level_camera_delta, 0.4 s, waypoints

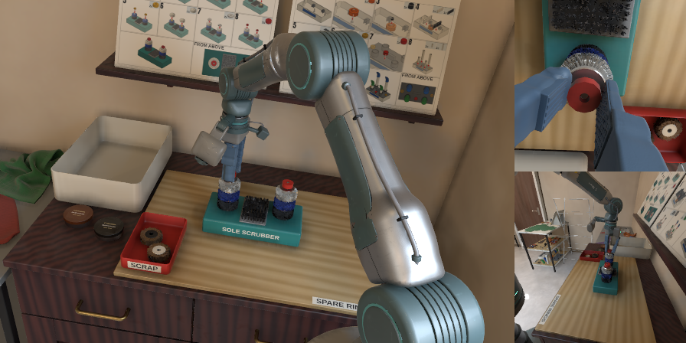R 3 681 1036, -1 100 -5, -31 -5 -95, 27. Camera 855, 6 54 84, 99 -11 0

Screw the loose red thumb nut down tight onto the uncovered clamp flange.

R491500508501604501473
